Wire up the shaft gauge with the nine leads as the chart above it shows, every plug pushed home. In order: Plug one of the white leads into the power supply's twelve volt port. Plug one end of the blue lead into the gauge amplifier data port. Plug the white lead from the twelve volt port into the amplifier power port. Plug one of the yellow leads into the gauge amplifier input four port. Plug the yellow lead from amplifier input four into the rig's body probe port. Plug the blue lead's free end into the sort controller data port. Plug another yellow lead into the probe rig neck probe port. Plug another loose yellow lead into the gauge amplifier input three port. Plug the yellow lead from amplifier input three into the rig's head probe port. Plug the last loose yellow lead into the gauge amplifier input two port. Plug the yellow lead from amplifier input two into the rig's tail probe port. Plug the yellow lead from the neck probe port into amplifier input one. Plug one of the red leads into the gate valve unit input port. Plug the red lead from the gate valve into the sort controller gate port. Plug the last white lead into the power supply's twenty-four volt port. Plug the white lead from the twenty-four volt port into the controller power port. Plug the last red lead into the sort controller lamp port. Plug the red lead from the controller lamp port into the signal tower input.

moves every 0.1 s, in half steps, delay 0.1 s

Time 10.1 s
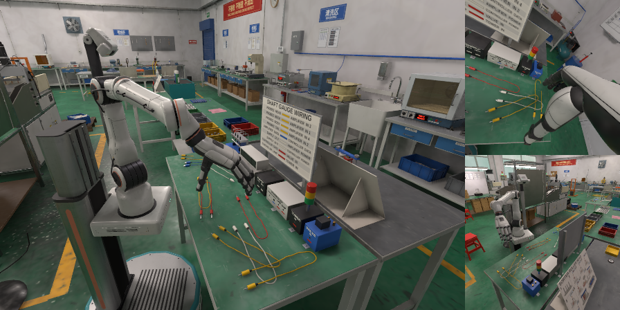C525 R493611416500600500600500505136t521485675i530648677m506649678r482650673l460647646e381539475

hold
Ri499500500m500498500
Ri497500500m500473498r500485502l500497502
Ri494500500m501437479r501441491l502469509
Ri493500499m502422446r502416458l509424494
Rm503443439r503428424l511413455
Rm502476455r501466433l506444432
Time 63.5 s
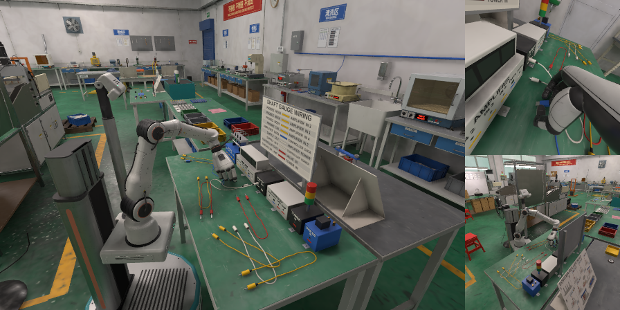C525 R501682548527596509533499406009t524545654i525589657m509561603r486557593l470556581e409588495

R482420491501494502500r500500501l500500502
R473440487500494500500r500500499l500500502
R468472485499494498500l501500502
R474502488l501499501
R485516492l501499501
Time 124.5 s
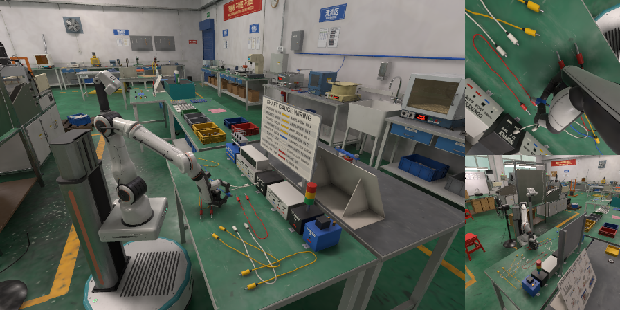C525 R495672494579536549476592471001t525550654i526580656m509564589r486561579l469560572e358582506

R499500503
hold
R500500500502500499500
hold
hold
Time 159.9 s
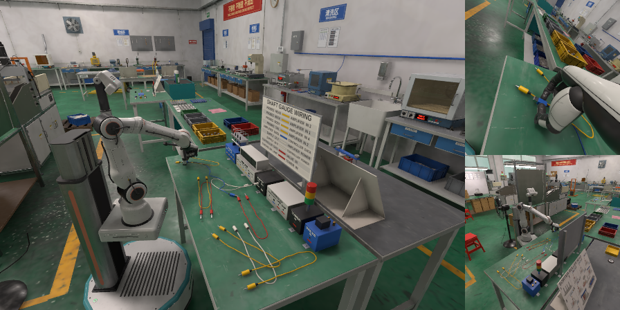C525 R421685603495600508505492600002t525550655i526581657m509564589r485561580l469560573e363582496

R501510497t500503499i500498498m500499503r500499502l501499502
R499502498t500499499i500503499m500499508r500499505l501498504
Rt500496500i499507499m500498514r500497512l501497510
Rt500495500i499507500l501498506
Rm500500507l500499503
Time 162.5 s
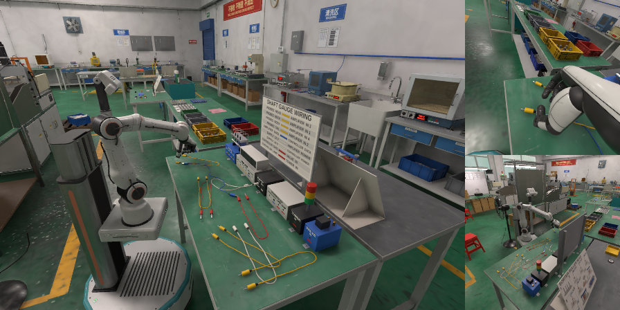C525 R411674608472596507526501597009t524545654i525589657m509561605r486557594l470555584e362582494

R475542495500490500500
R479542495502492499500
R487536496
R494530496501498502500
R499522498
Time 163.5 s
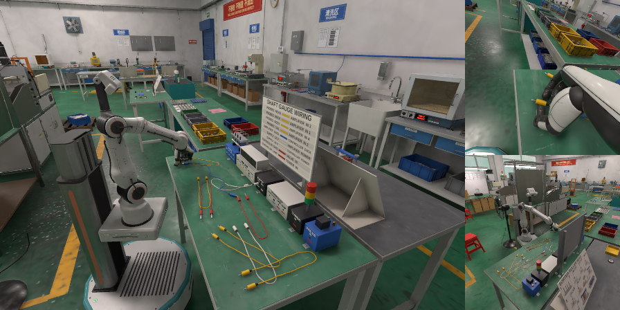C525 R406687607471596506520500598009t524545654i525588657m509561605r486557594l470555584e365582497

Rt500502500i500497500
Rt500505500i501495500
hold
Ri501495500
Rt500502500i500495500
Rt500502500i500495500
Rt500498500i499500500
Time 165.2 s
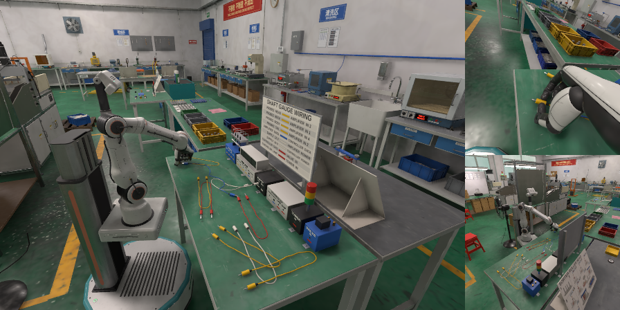C525 R406687607471596506520500598000t525551654i526580656m509562594r486558584l470558575e365582497

R500500500500502500500
R505496506500510500500m500501497r499502498l500501498
R509492513500518500500t500506498i500495498m500502498
R516492523502528499500r499502499
R524496530501536497500t501507497i501494497
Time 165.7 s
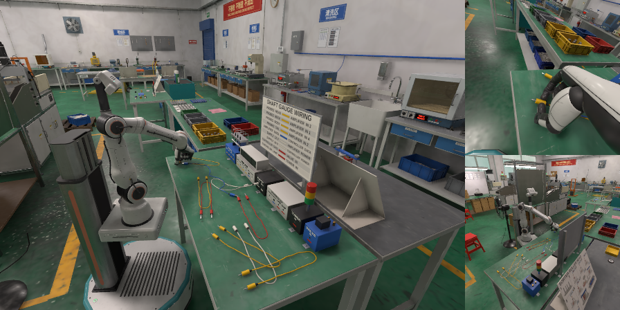C525 R407686609471595507527501596000t525551654i526580656m509563589r486560580l469559572e365582497

R525498532499538498500t501508496i501492496r500501499
R523498533500538500500t501510496i502490495
R520498530502534499500t501511495i502489494
R516496523501528497500t501512495i502489494
R513496518501522497500t502513494i503487494
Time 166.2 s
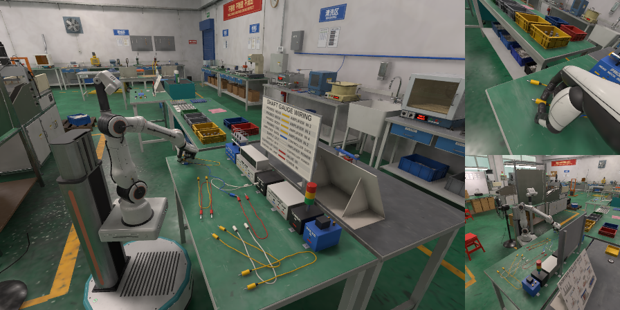C525 R414686619475596516559501581000t525551654i526579656m509564589r486561579l469559572e367582498

R509498513501516497500
hold
R502498499
Rt501510495i500491495
Rt500506497i499495497
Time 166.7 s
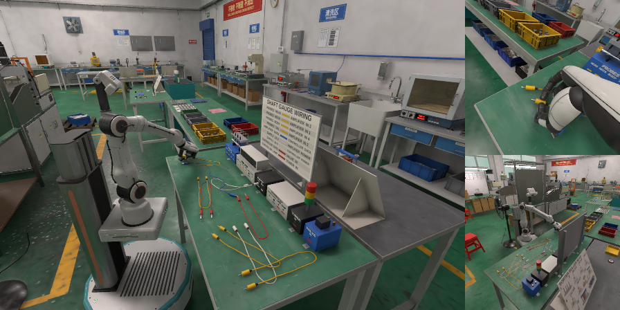C525 R416686621478596519566501575000t525551654i528579657m509564589r486561579l469559572e367582498

hold
R499502498
R499504498t501505498i501495498
Rt500502499i500498499
R502500499t500499500i500501500
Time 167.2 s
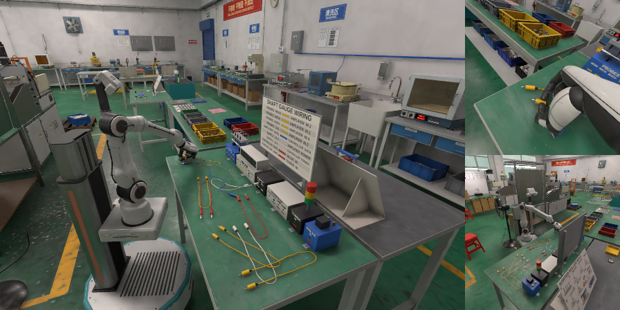C525 R416687621478596519566501575000t525551654i526579657m509564589r486561579l469559572e367582499

Rt500499500
Rt500498500i500502500
Rt500497500i500502500
Rt500495500i499506500m500500502r500499501l500499501
Rt500494500i499507499m500499508r500498506l501498505
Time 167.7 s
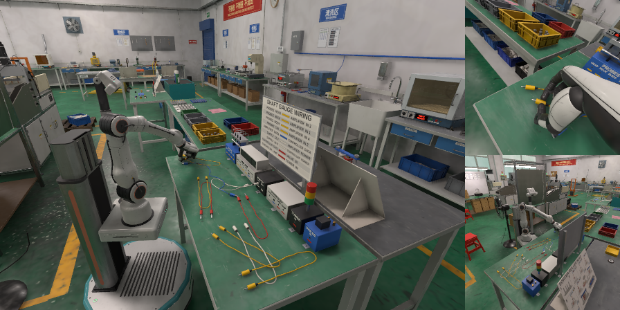C525 R416687621478596519566500575004t525548654i526582657m509564589r486561579l469559572e367581499

Rt500497500r500498505l501496506
Rm499500509r500498509l501498508
R499496498i500501500m499500508r500500506l500499504
R501476497m500499507r500500505l501500503
R502454495500496500500m500499505r500500503l501500502
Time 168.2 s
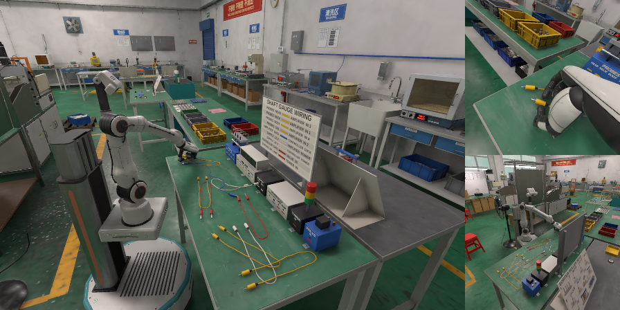C525 R416686621478596519566501575010t525544654i525589656m509562601r486558589l469556580e367582498

R506448490500484500500r500500503l501500502
R510454488500474500500r500500502l500500503
R513456487501468502500r500499502
R517454480501462502500
R523452470500458500500l501500501
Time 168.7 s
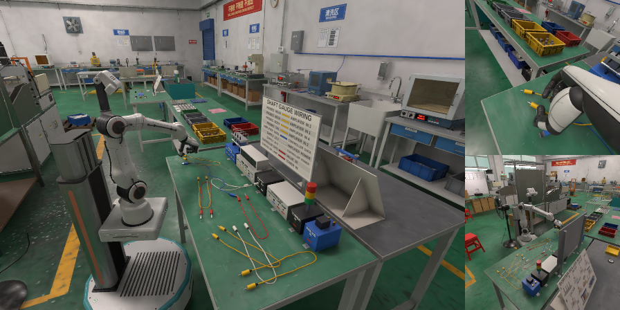C525 R418673618475596514550500587010t525544654i525589656m509561605r486558593l469555584e366582497

R529460461500454500500
R537476453499452503500
R539492453499452503500
R533506459499460503500
R523516470499470503500
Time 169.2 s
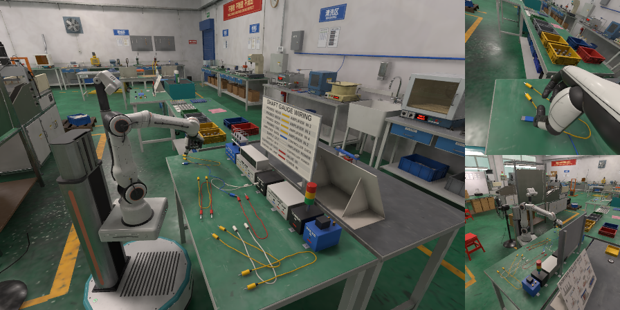C525 R426666607472596504510499600010t525544654i525589656m509561605r486557594l470555584e372581505

R513520482497480504500
R506516490496488502500
R502506495498496501500
hold
hold
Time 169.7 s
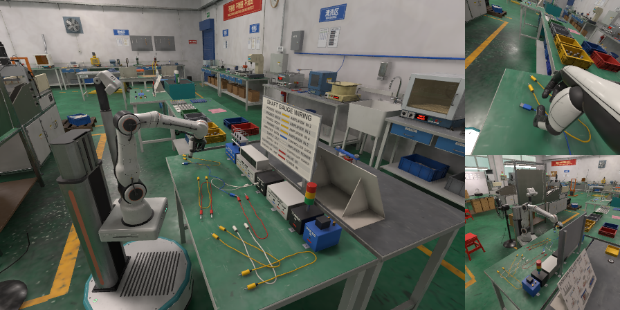C525 R429670604471596499496500600010t525544654i525589656m509561605r486557594l470555584e377582508

R499500498
R492508497
R485518496500498500500
R476528496
R472536498
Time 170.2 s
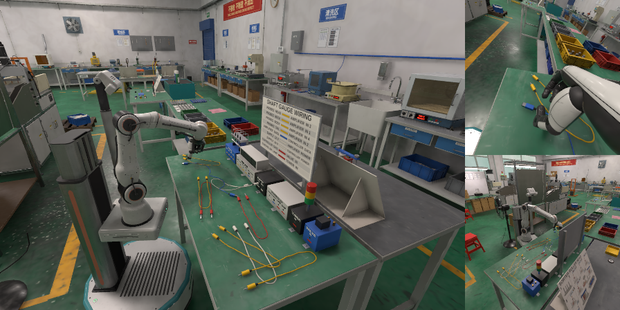C525 R426674603470596499495500600010t525544654i525589656m509561605r486557594l470555584e376582508

R472542498500498500500
R479542497
R489536496
R495530498
R499522498
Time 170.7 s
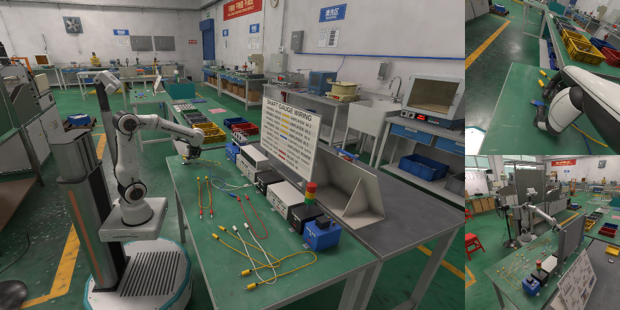C525 R421684603470595498495500600010t525544654i525589656m509561605r486557594l470555584e377582509

R499516498
R499508498
R499506498
hold
hold
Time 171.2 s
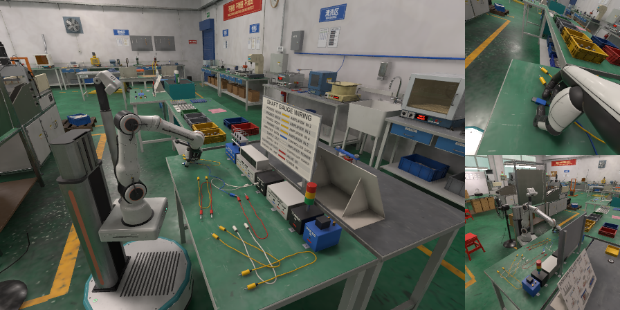C525 R421687603470596498495500600010t525544654i525589656m509561605r486557594l470555584e377582510

Rt500504499i500496499m500500499r500500498l500500499
Rt500509497i501492497m500500496r500500496l500500496
Rt501513495i502488495m500500495r500500496l501500496
Rt501511496i502489495m500500495r500500496l501501496
Rt501507498i501493498m500500495r500500496l501501496
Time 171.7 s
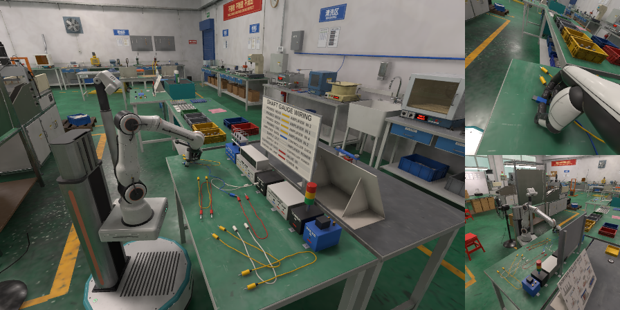C525 R421687603470596498495500600000t525552652i526583654m509561600r486557589l470556580e377582510

Rt500502500i500497500m500500496r500500496
Rt500501500i500499500m500500496r500501496l501501497
Rm500500496r500501496l500501497
Rt500504499i500496499m500500496r500501496l500501497
Ri501496499m500501496r499501496l500501497
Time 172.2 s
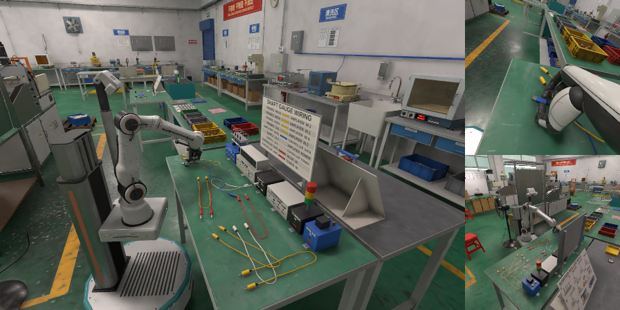C525 R421687603470596498495500600000t525551653i526583655m509561593r486558583l470557575e377582510

hold
Rm500502498r499502498l500501498
Ri500496499m500502498l500501499
Rr500502499
Rr500502499
Rt501506498i501494498
Rt501507498i501493497
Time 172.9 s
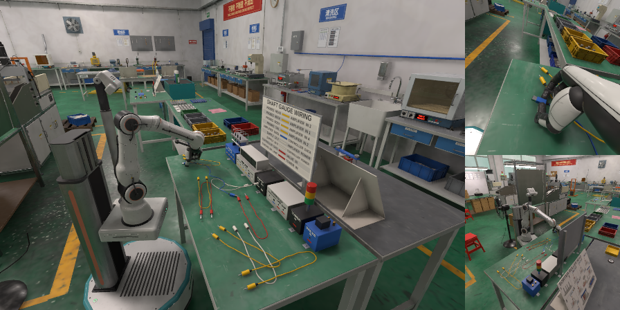C525 R421687603470596498495500600000t525552653i526582655m509564589r486561580l469559572e377582510

Rt501508497i502492496
Rt501509497i502491496
Rt501511496i502489495
Rt501509497i501491496
Rt501510496i501489495
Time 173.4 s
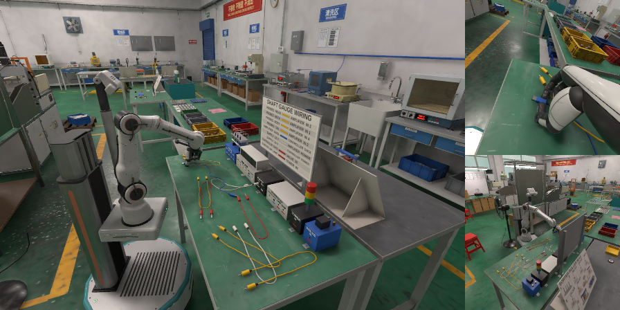C525 R421687603470596498495500600000t525552653i526582656m509564589r486561580l469559572e377582510

R501496497t501511495i502489494
R501474497500502500500t501512495i502488494
R504448494500508500500t501510496i502490495
R517422485500524500500t501508497i501491496
R530408476500538500500t501507497i501492496
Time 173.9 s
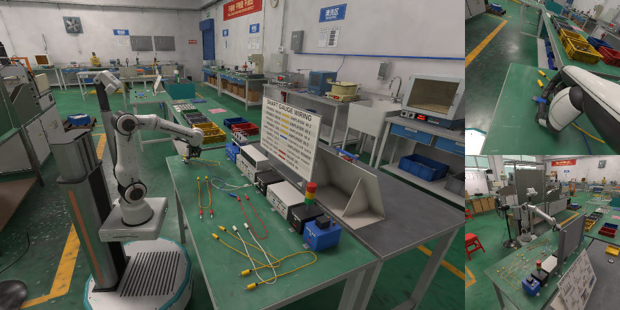C525 R423677602470595501504500600000t525552654i526582656m509564589r486561580l469559572e372581505

R536406469500546500500t502508497i502491496
R539408467499550498500t502510496i502490495
R539408467499552498500t501511495i502488494
R541408466499552498500t501512495
R541410466500550500500
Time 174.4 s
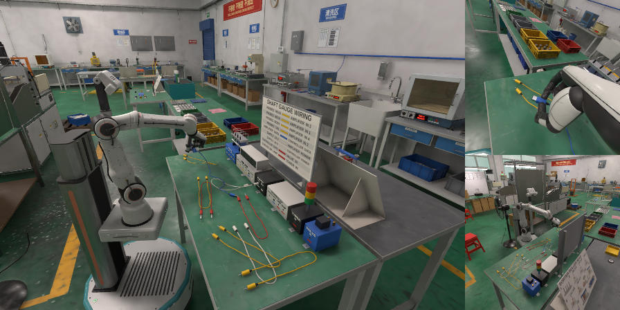C525 R433655595473595513544500590000t525552654i526582656m509564589r486561580l469559572e359582495

R544410467499550498500
R546416466497550499500
R548414462497552499500
R555422459497552499500
R561430456499550498500
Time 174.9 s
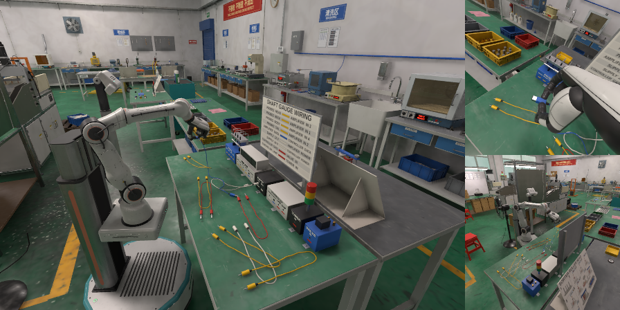C525 R447629585483595525584500554000t525552654i526582656m509564589r486561580l469559572e349585488

R567444451499550498500
R574458447497550499500
R580480444497552499500
R581500444497550499500
R580520444497550499500
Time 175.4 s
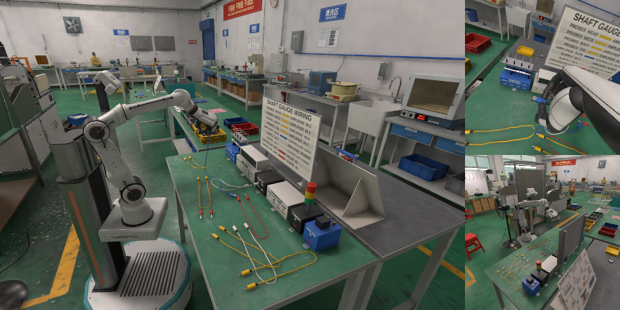C525 R468620571497595530600501510000t525552654i526582656m509564589r486561580l469559572e351584492

R577540448497552499500
R571558453496554497500
R563570457496552497500
R557578462497552499500
R550582466497552499500
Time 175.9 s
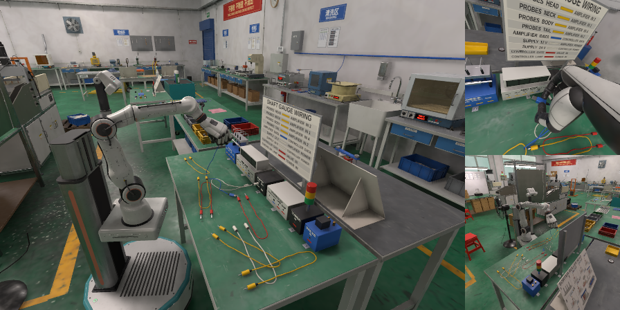C525 R487636558510595528592501462000t525552654i526582656m509564589r486561580l469559572e358582496

R546586470496552500500
R542588472496552500500
R543592474497552499500
R544592476497552499500
R546592477497552499500
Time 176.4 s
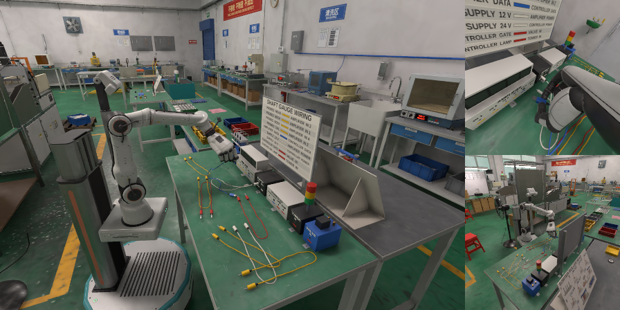C525 R500659550522596519563501423000t525552654i526582656m509564589r486561580l469559572e374582506

R546588481497550499500
R543574487498540501500
R543560496498532501500
R535538503498520501500
R526522507499510498500
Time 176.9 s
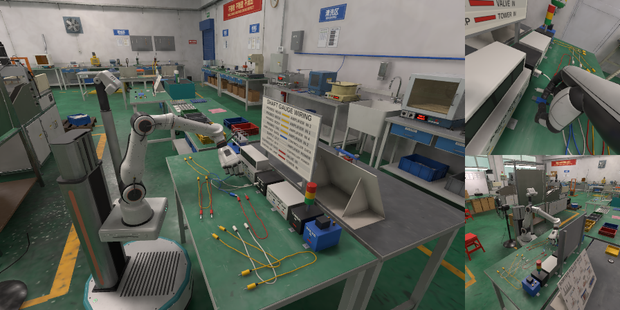C525 R512677548526596510533500406000t525553654i526582656m509564589r486561580l469559572e395587519

R513508504499502498500
hold
Rt502510496i502489495
Rt501506498i501493497r500501499
Rt501504498i501495497
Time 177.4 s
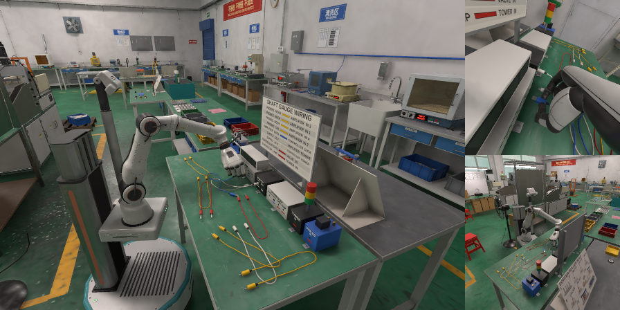C525 R514679548527596509532500405000t525552654i526582656m509564589r486561580l469559572e397588520

hold
R497498499
Ri501495498
R496498497
hold
hold
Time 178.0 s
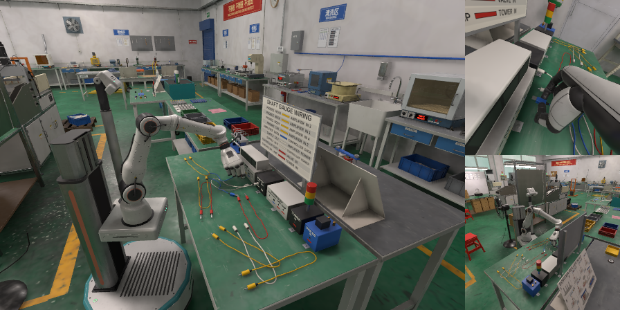C525 R513679548527596509533500405000t525552654i526582656m509564589r486562579l469559572e397587520

hold
R508498503499496498500
R516500505499492498500
R513500504
R510500502
R507498501
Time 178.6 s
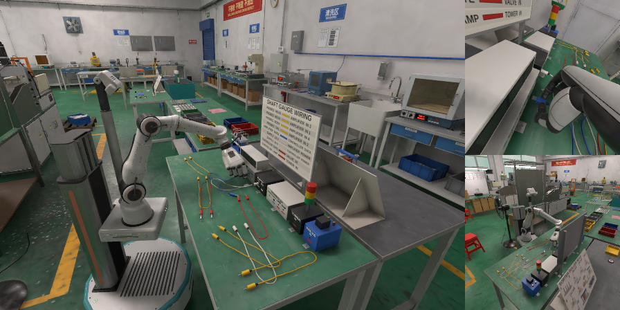C525 R516679549527596509536499407000t525552654i526582656m509564589r486562579l469559572e398588521

R504498500
R503496501
R503498501
R503498501
R504498500
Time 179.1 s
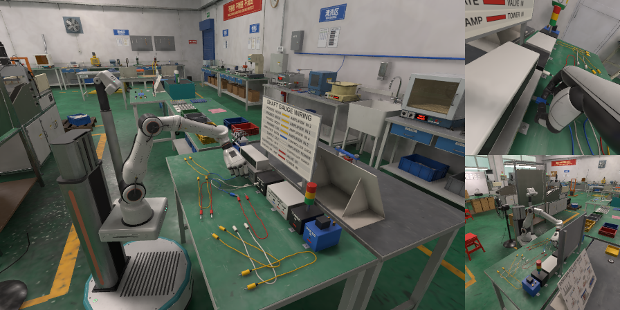C525 R518679550527596509536499407000t525552654i526582656m509564589r486562579l469559572e399589521

Rt501505498i501494497
Rt502507498i501493497
R500498500t502505498i501494497
Rt502507498i501493497
Rt502509497i502491496
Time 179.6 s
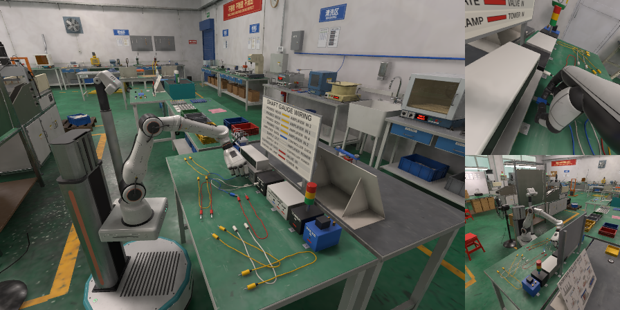C525 R518679550527596509536499407000t525552654i526582656m509564589r486562579l469559572e400589522

R504498500t502510496i502490495
Rt502511495i502489494
R504498500t503512495i502488494
hold
hold
R494498496
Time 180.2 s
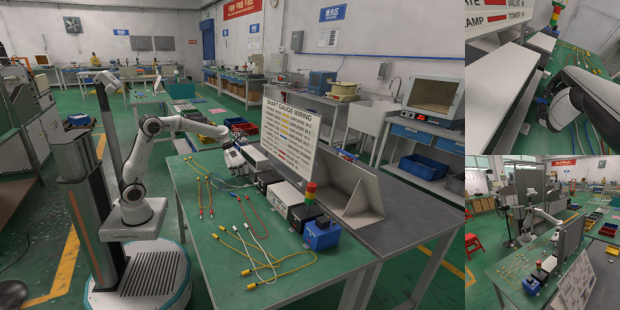C525 R518679550527596509536499407000t524552654i526582656m509564589r486562579l469559572e400589522

R482498491
R474498488t502510496i502490495
R476498488t501506497i501493497
R485498492t501504498i501495498
hold
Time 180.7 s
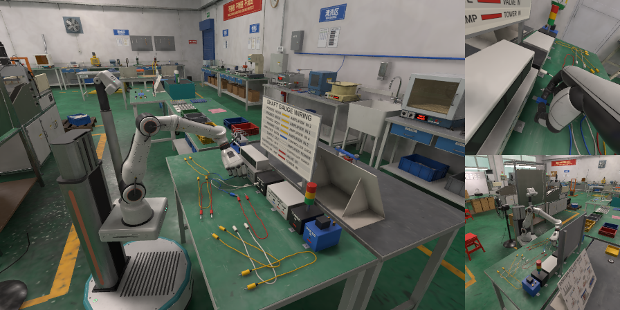C525 R514679548528596509536499407000t525552654i526582656m509564589r486562579l469559572e396587519

hold
hold
R507498501498496501500
R515500504496492500500
R517500503
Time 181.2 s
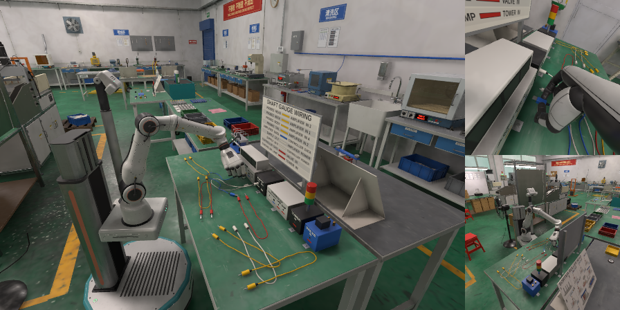C525 R515679549527596509538498407000t525552654i526582656m509564589r486562579l469559572e397588520

R513498503500498500500
R507498501
R503498501
R503498501
R503496501
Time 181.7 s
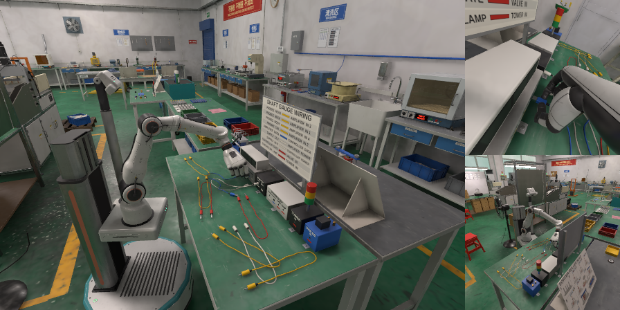C525 R518680550526596509539497408000t525552654i526582656m509564589r486562579l469559572e399588521

R504498500
R504498500
Rt501506498i501494497
Rt501507497i501493496
Rt501506498i501494497
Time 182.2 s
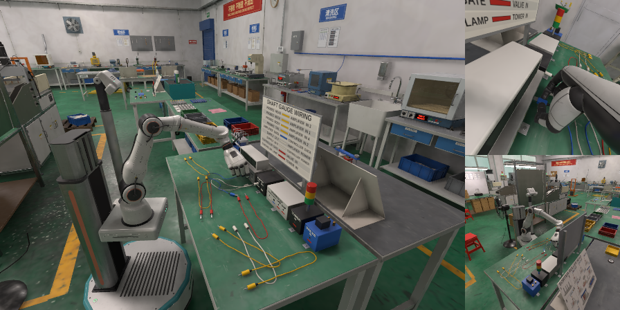C525 R519679550527596509539497408000t525552654i526582656m509564589r486562579l469559572e399589521

Rt501507497i501493497
Rt502509496i502491496
R503498501t502510495i502490495
Rt502512495i502489494
R504498500i502488494
hold
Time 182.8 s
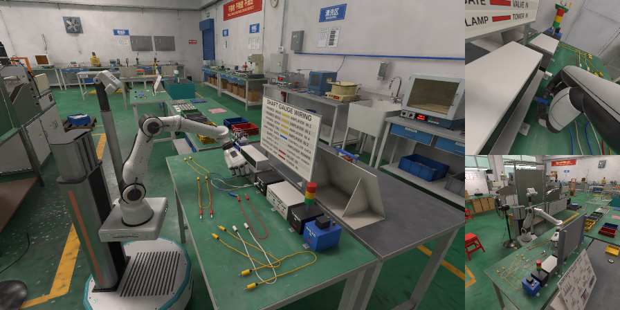C525 R519679550527596509539497408000t525552654i526582656m509564589r486562579l469559572e400589522

Rt503512495
R503498501
hold
R494498496
R482498491
